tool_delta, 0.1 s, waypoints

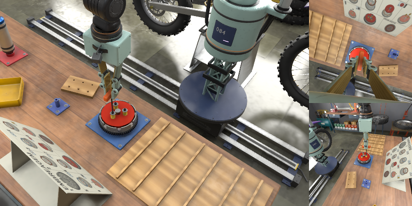R -108 745 710, 0 100 0, -90 0 45, 16. Base. Camera 960, 4 75 66, 100 -6 0

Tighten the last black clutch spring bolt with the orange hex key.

R501500495500500495485 B500501500
